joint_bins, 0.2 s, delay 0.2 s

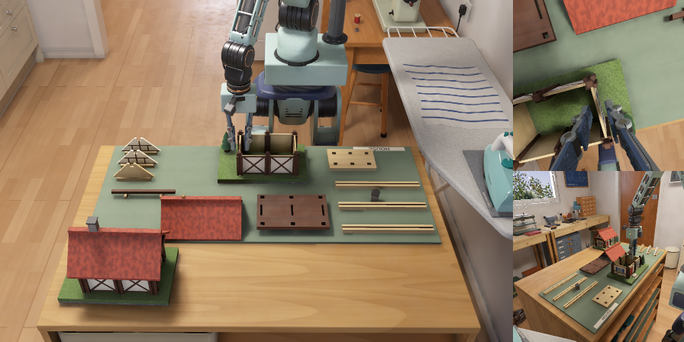R joints 20 24 -6 120 4 36 -29, 408 -172 105, 2 0 -100, 2 -100 0, 26. Torso joints 436. Base. Camera 1638 -92 1069, -75 -2 -66, -2 100 0

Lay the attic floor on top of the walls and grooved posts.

105 136 122 113 131 135 183 171 128 128 128 128
